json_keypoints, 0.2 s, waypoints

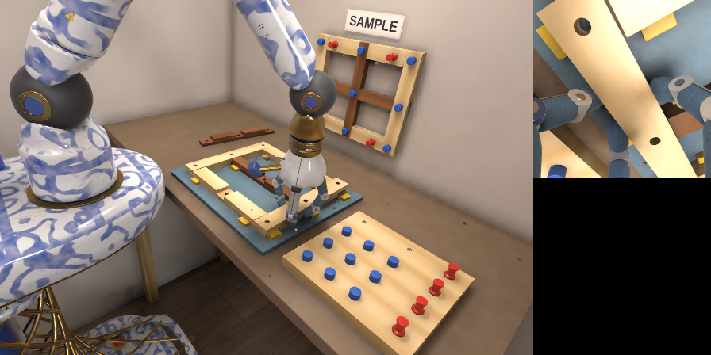R 387 -264 882, 7 6 -100, 84 53 9, 36, tips 0 -24 145, 30 16 147, -19 7 143. Base. Camera -25 -615 1276, 58 63 -51, 76 -65 6
{"arm": {"points": [378.7, -271.9, 1001.2, 363.3, -279.3, 879.1, 410.7, -249.3, 884.3], "thumb": [0.0, -24.4, 144.6], "index": [30.1, 15.9, 147.4], "middle": [-18.9, 7.0, 143.4]}, "base": [0.0, 0.0, 0.000]}

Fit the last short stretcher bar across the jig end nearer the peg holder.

{"arm": {"points": [379.1, -270.9, 997.9, 369.8, -274.3, 876.5, 404.7, -252.2, 880.4], "thumb": [0.0, -18.9, 142.5], "index": [11.6, 3.4, 140.3], "middle": [-9.5, 10.0, 141.0]}}
